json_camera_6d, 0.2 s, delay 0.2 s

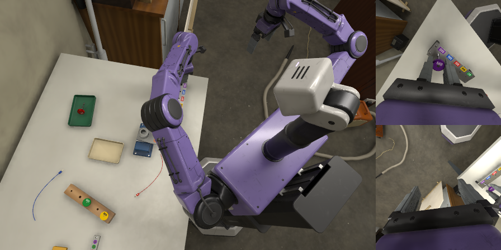R 282 -325 891, -7 38 92, -75 59 -30, 94. L -25 -213 1000, -7 38 92, 37 87 -33, 29. Base. Camera 949, 7 -38 -92
{"right": {"position": [0.282, -0.325, 0.891], "rotation": [0.663, 0.710, -0.238, -0.745, 0.595, -0.301], "gripper": 0.094}, "left": {"position": [-0.025, -0.213, 1.000], "rotation": [0.925, -0.320, 0.204, 0.372, 0.869, -0.327], "gripper": 0.029}, "base": [0.000, 0.000, 0.000]}

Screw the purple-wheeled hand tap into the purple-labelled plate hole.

{"right": {"position": [0.281, -0.325, 0.891], "rotation": [0.663, 0.710, -0.238, -0.745, 0.595, -0.301], "gripper": 0.094}, "left": {"position": [-0.026, -0.213, 1.000], "rotation": [0.825, 0.543, -0.154, -0.560, 0.751, -0.351], "gripper": 0.021}, "base": [0.000, 0.000, 0.000]}
